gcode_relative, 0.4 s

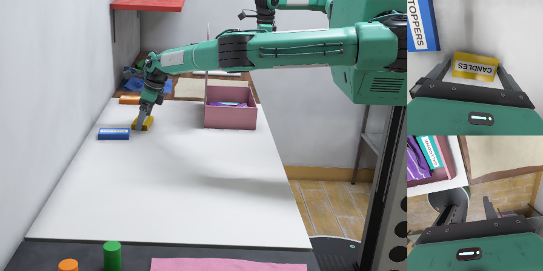R 324 -433 192, 0 0 -100, -1 -100 0, 36. L 747 -104 19, 27 -3 -96, -11 -99 0, 110. Base. Camera 551 1363 570, -1 -93 -38, -100 -1 4

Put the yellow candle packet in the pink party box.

T2 G91 G1 X-0.2 Y-0.2 Z-0.4 A0.0 B0.0 C0.0 S104.5
